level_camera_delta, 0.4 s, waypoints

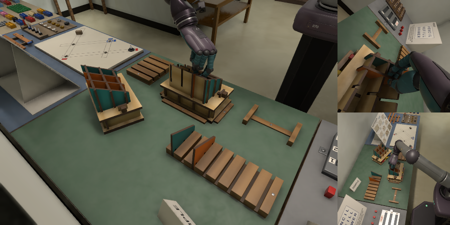R 82 362 543, -12 98 -18, 74 -3 -67, 1, tips 15 39 124, 24 54 126, 7 55 125, -10 43 56, -22 42 51. Base. Camera 1277, -2 69 72, 100 2 0

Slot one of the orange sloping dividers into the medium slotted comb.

R500502500500499501505t500496500i500503500m500503500r500499500l501499501 B500500500
